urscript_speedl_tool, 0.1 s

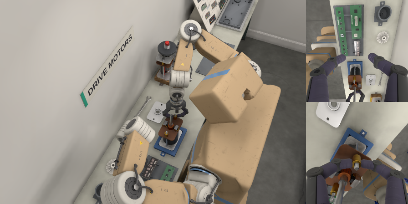R 66 1238 739, 0 100 0, 100 0 7, 12, tips 0 -15 130, 0 14 130. L -108 1072 440, 0 100 0, -90 0 44, 46, tips 0 31 146, 0 -31 146. Base. Camera 1388, -3 83 56, 100 4 0

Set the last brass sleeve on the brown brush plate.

speedl(in_tool([0.000, 0.005, 0.006, 0.00, 0.00, 0.00]), a=5) # right
rq_move(255) # right
set_thumb([0.000, 0.000, 0.000]) # right
set_index([0.000, 0.000, 0.000]) # right
speedl(in_tool([0.000, 0.000, 0.000, 0.00, 0.00, 0.00]), a=5) # left
rq_move(162) # left
set_thumb([0.000, 0.000, 0.000]) # left
set_index([0.000, 0.000, 0.000]) # left
set_base([0.000, 0.000, 0.00])
